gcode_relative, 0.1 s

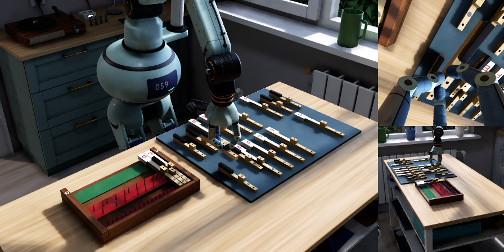R 559 -165 106, -5 5 -100, 0 100 5, 10, tips 0 -3 144, 17 8 146, -16 7 146. Base. Camera 1322 -957 837, -64 56 -52, 66 75 -1

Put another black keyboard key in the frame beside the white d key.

G91 G1 X-7.2 Y-23.3 Z-0.2 A0.5 B0.1 C0.0 S0.0
